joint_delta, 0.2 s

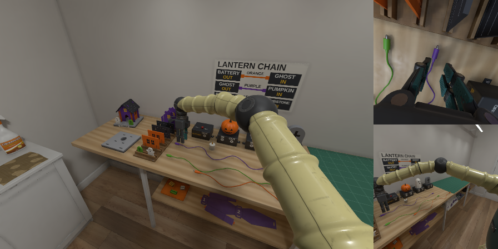R joints 107 -6 46 49 -45 -71 -31, 940 134 56, 0 0 -100, 95 -32 0, 32. Torso joints 598. Base. Camera 140 10 613, 86 10 -49, 12 -99 0

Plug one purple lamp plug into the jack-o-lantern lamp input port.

R492493496505499513504493 B500500500
